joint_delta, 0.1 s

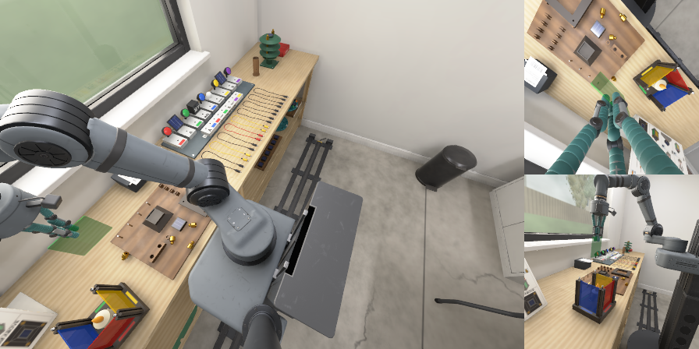R joints 20 -61 28 78 -26 88 -68, 509 206 306, 0 -1 -100, -99 10 0, 7. Torso joints 820. Base. Camera -30 107 839, 23 -48 -85, -90 -43 0

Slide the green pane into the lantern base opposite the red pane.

R433511522457495525550493 B500500500
